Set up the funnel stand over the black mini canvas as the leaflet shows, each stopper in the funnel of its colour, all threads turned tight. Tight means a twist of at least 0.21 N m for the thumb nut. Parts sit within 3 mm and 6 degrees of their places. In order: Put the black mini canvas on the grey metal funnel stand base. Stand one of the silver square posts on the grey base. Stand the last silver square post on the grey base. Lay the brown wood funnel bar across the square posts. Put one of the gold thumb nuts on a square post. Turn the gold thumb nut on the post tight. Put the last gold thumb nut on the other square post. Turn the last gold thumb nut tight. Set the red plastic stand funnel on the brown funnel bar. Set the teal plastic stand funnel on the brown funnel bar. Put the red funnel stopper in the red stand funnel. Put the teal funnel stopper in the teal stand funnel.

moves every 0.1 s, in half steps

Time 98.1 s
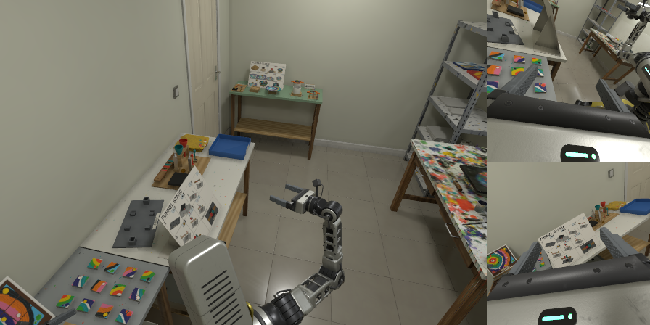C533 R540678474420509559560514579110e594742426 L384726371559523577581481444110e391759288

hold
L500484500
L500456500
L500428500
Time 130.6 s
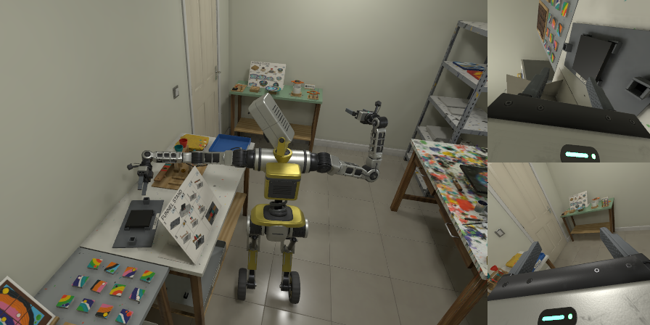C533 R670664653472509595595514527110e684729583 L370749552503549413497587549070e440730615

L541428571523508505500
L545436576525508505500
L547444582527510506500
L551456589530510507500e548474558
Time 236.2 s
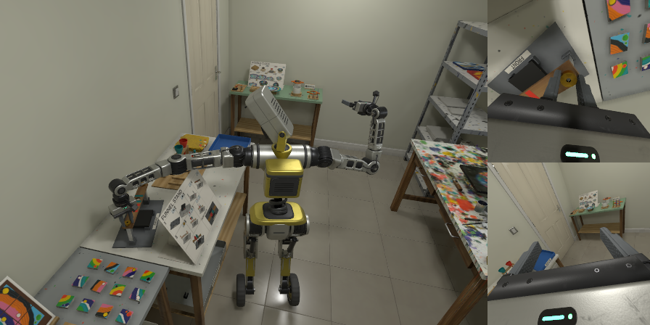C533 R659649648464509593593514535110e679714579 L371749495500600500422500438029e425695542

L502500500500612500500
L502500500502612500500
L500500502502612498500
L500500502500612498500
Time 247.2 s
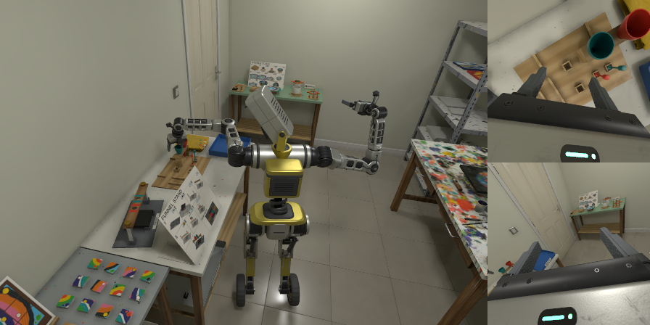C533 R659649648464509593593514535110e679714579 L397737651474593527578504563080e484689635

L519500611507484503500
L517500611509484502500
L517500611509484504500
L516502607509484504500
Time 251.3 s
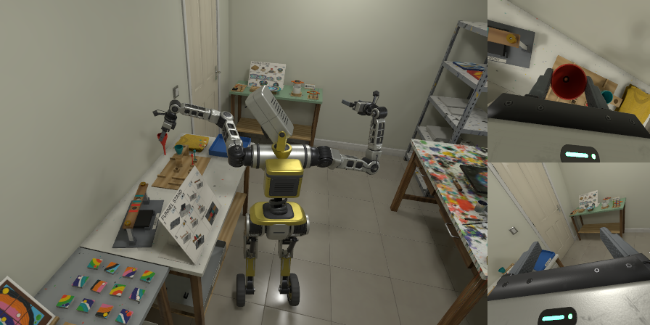C533 R659649648464509593593514535110e679714579 L385703620455589496491500600058e478677632

L481498389498468500500
L481500389500468500500
L481500389500468500500
L481502389500468500500
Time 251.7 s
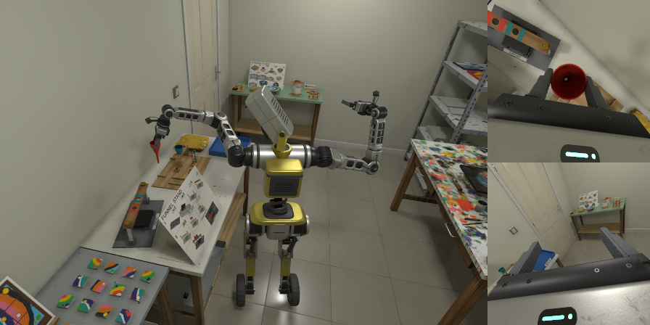C533 R659649648464509593593514535110e679714579 L381703599457589487470500595058e469676629

L483504391500466500500
L483506391498466500500
L483506391498468500500
L481510391500468500500e440508462
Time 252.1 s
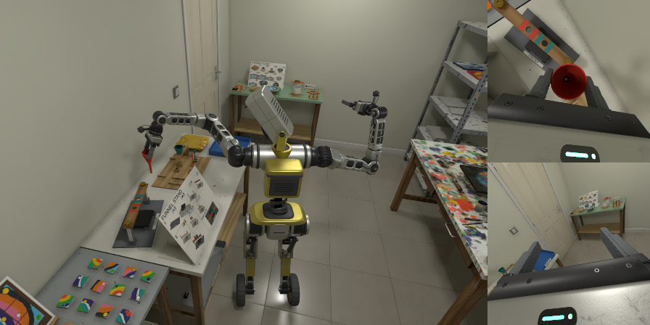C533 R659649648464509593593514535110e679714579 L377705572463589475445500583058e458676623

L481514391500468500500
L484518393498468500500
L486520392498468500500
L484524395500468502500
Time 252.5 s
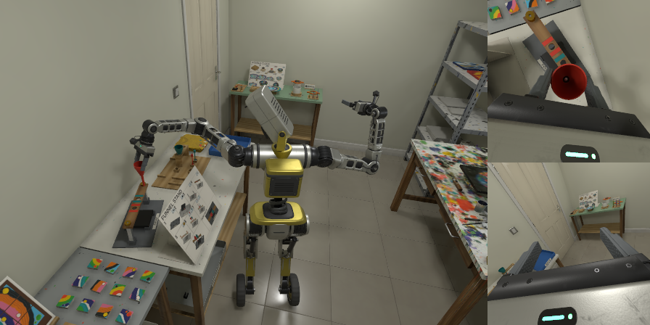C533 R659649648464509593593514535110e679714579 L373709548470589466426501568058e445678613

L484528395500468502500
L485532399500470500500
L486532403500472500500
L488526421500476500500
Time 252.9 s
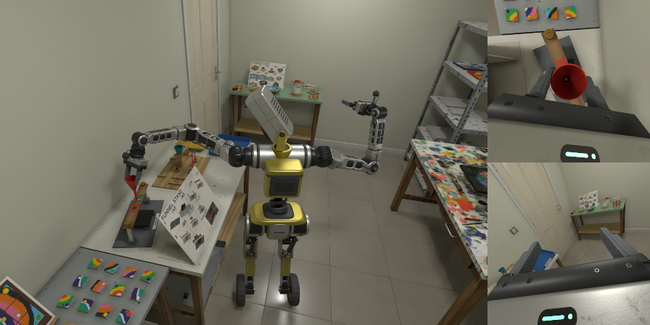C533 R659649648464509593593514535110e679714579 L370716527478589461413500549058e434680599

L491520445498484500500
L496510472498492500500
hold
L500498500
hold
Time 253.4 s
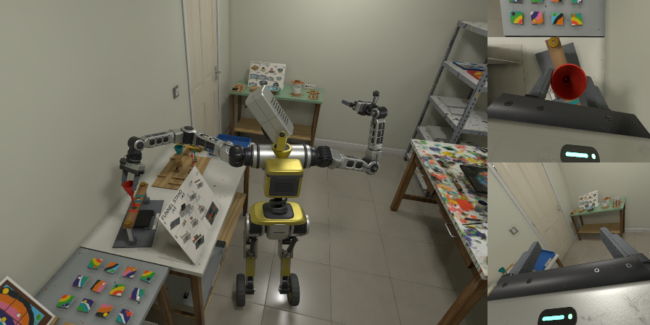C533 R659649648464509593593514535110e679714579 L369718522480589459410500545058e431682593

L500502500
L498512500
L498528502500500502500
L498550502
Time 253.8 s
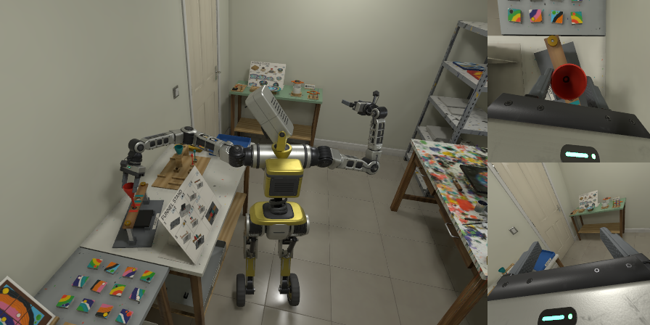C533 R659649648464509593593514535110e679714579 L369720522480589459410500545058e431683594

L498566500
L500572500
L500570500
L500554500
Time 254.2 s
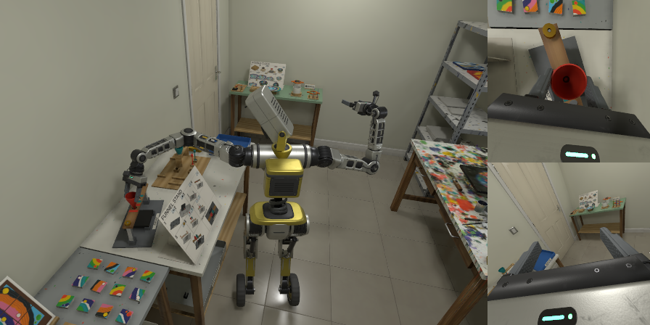C533 R659649648464509593593514535110e679714579 L368737522479589459410500545058e431686595

L500536500
L500526500
L500522500
L500514500
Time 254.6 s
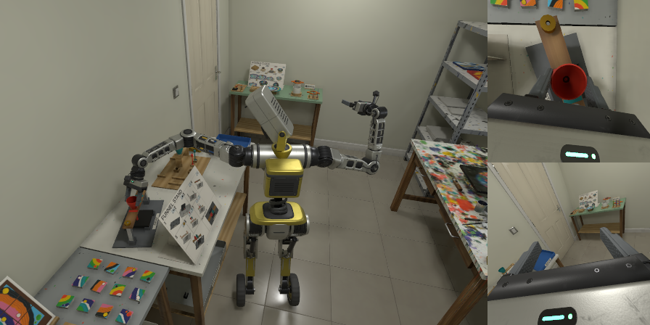C533 R659649648464509593593514535110e679714579 L368742522479589459411500545058e431687595

hold
hold
L500500500500500500515
hold
hold
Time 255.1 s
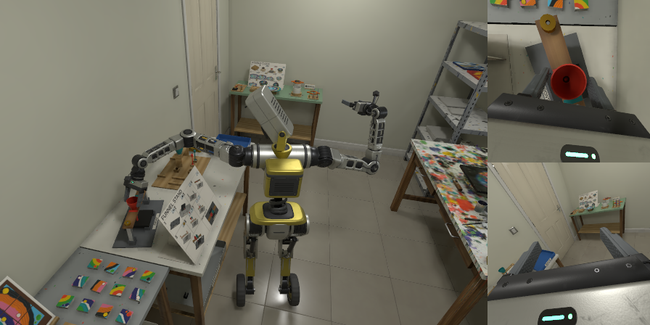C533 R659649648464509593593514535110e679714579 L368743522479589459410500545073e431687595

hold
L502496502
L507474511
L509450523500502500508
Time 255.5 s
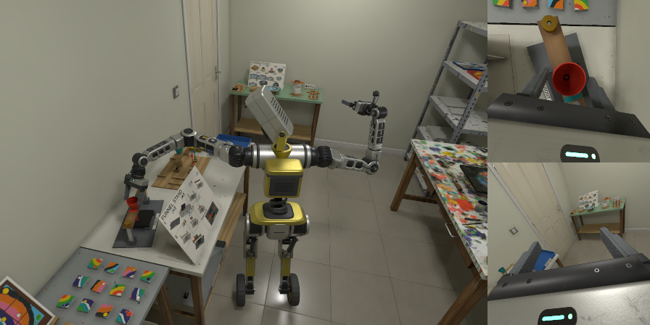C533 R659649648464509593593514535110e679714579 L369739523479589459411500545081e431687596

L515442546500512500500
L516452570500524498500e538484557
L516474599500542498500e553482572
L517496619500556498500e564478576
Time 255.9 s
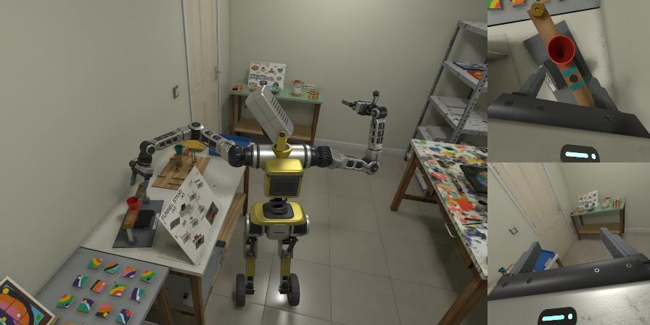C533 R659649648464509593593514535110e679714579 L373731540471589465424500565081e439683607

L519506629500560498500
L520508631500560498500
L522508632502562498500
L522506630502562498500
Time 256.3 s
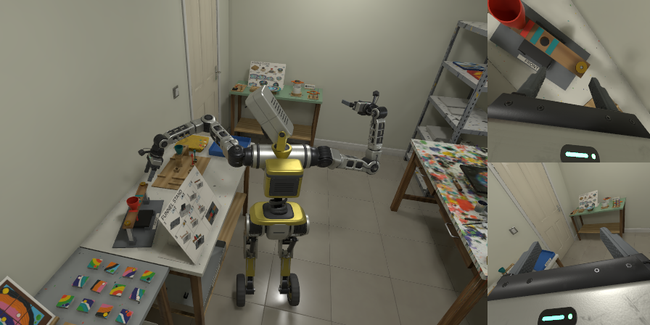C533 R659649648464509593593514535110e679714579 L378732569459589482460501592081e455677621

L522506630500562500500
L522508632500562500500
L522508632500562498500
L524506632500562498500
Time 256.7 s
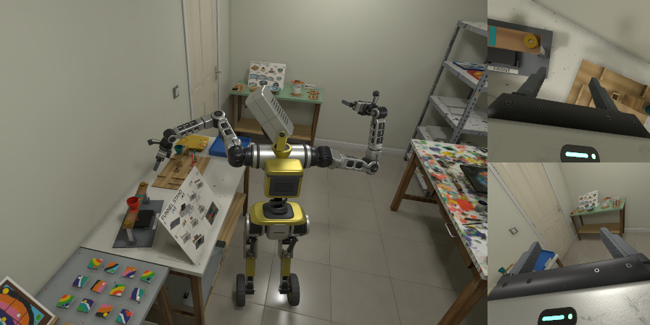C533 R659649648464509593593514535110e679713579 L382734594455589499500501600081e469674628

L524506634502562498500
L526506633502562498500
L526506632502562498500
L526506632500562500500
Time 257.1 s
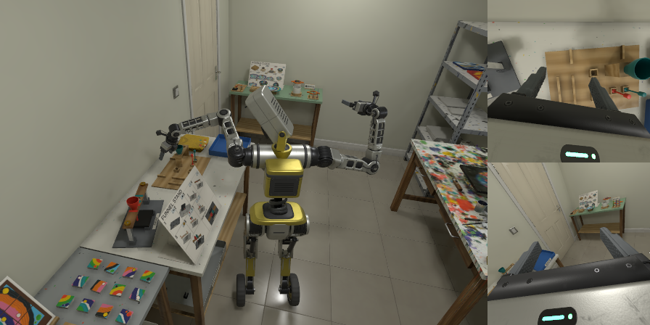C533 R659649648464509593593514535110e679714579 L388735626462590521550501586081e478672631

L528506631500560500500
L528508631500560500500
L529508629502562498500
L528508623502560498500
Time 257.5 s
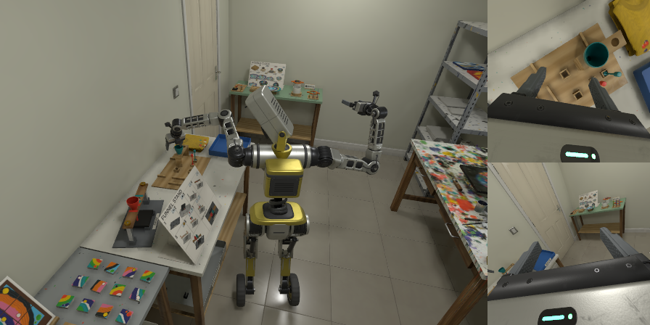C533 R659649648464509593593514535110e679714579 L395737655476590536584501555081e479674632

L520518604502548500500
L512532581500534500500
L502546555500518500500
L494554536
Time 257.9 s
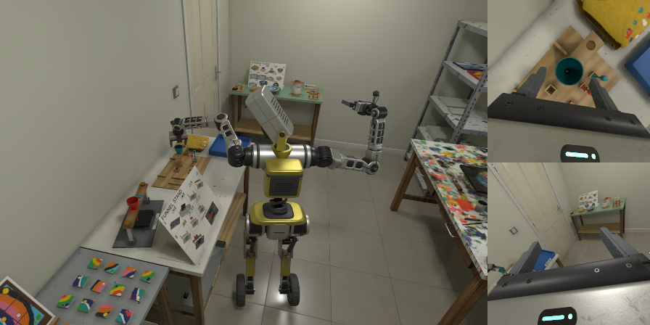C533 R659649648464509593593514535110e679714579 L397744671485590540594501535081e475680632

L491554523502500500500
L492548518
L494528510
L498510502500500500500
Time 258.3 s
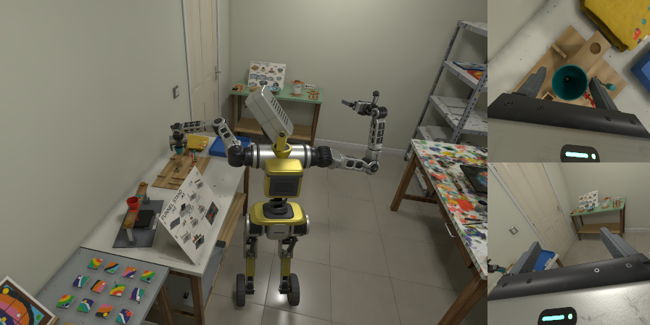C533 R659649648464509593593514535110e679714579 L395753674485590540594500535081e471686631

hold
L500498500
hold
L500498500500500500492
hold
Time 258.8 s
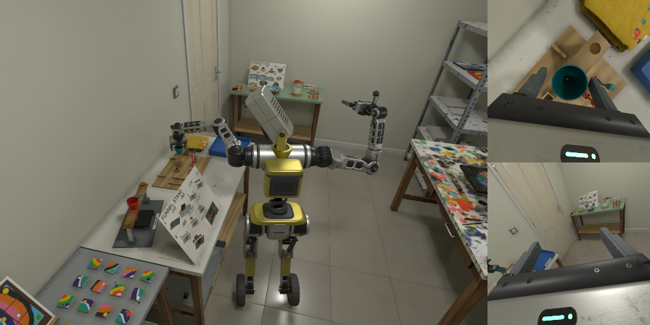C533 R659649648464509593593514535110e679714579 L396752674485590540594500535072e471686631

L500500502500500500480
L500500502
hold
hold
L500496500500500500494
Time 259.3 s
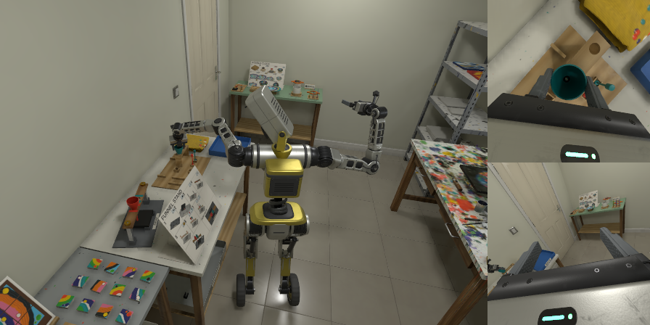C533 R659649648464509593593514535110e679714579 L396752674485590540594500535058e471686631

L500478500
L500454500
L500434500
L502420500
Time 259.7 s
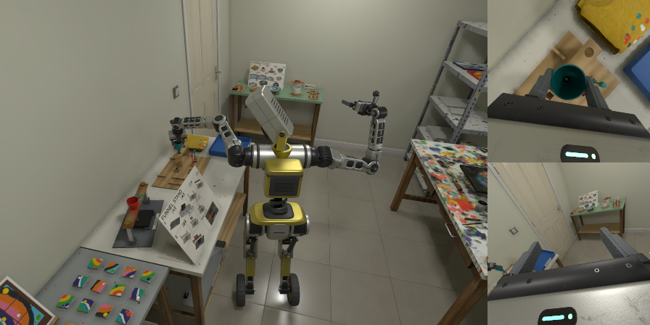C533 R659649648464509593593514535110e679714579 L396744674485590540594500535058e472682631

L500410498
L499404494500498500500
L492404473500488500500
L486410450500474500500
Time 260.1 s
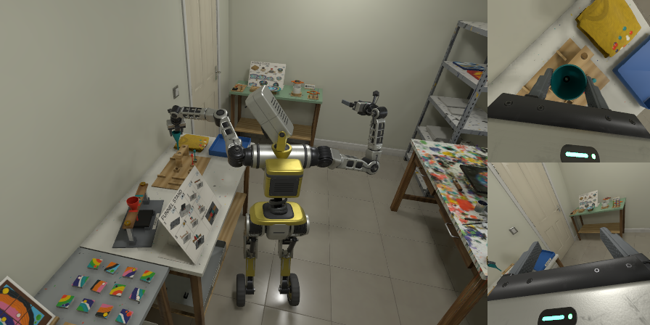C533 R659649648464509593593514535110e679714579 L395721670482590539591500541058e473672629

L479426419500458500500
L474440395500448500500
L471452382500442500500
L470460378500438500500
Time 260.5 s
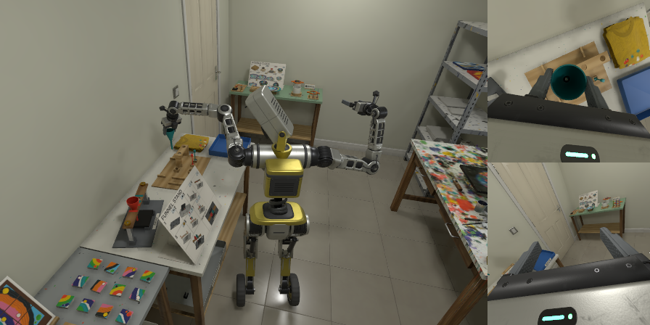C533 R659649648464509593593514535110e679714579 L389708647469590530568500573058e478664628

L470470376500438500500e501484494
L469478372498436500500e488490492
L470486369498436498500
L472490369500436500500
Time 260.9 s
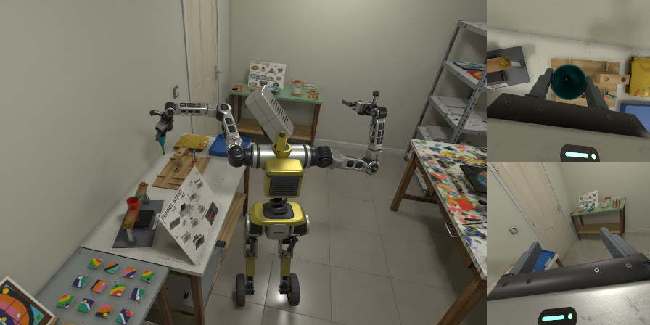C533 R659649648464509593593514535110e679714579 L383704620459590512527500596058e476662626

L472496369500436500500
L472500369498436500500
L472504369498436500500
L474508368500436500500
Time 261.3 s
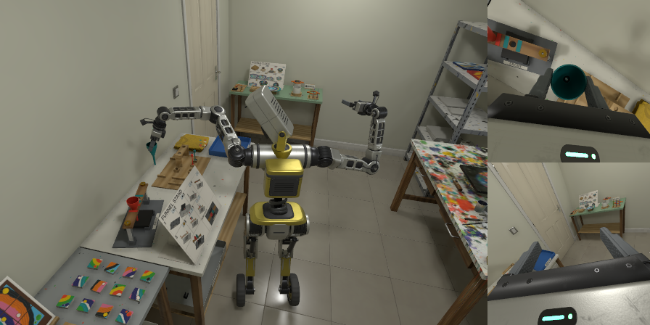C533 R659649648464509593593514535110e679714579 L376704591458590491479500598058e467665624

L476512370500436500500
L477518372498436500500
L477526374498436500500
L478532376500438500500
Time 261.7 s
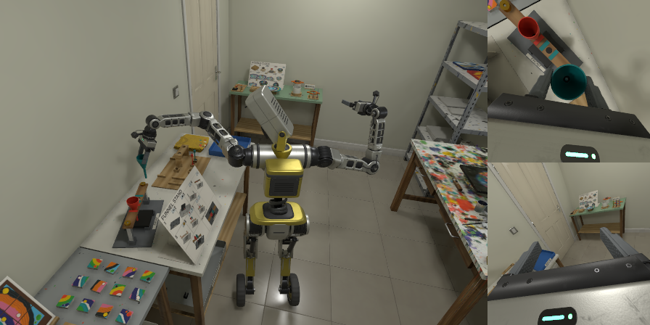C533 R659649648464509593593514535110e679714579 L371708563467590472436500577058e452670617

L479538382500440500500
L483542389500444500500
L487536415500458500500
L491526441500470502500
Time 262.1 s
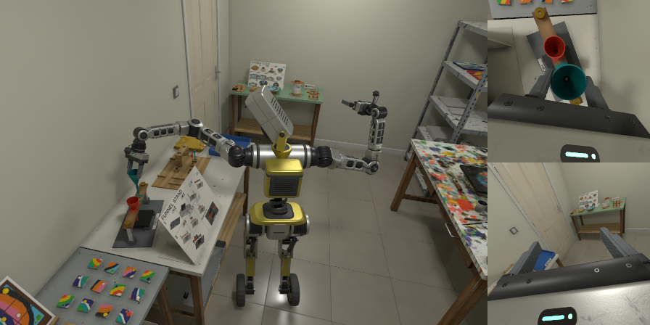C533 R659649648464509593593514535110e679714579 L368716543479591463414500551058e438677605

L495514470
L500504492498496500500
hold
L500500502500500500500
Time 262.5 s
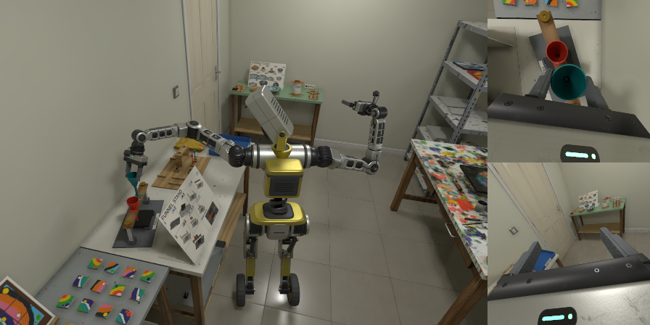C533 R659649648464509593593514535110e679714579 L368717540481590461411500545058e437678602

L500502500
L498514500
L496528501
L498550500
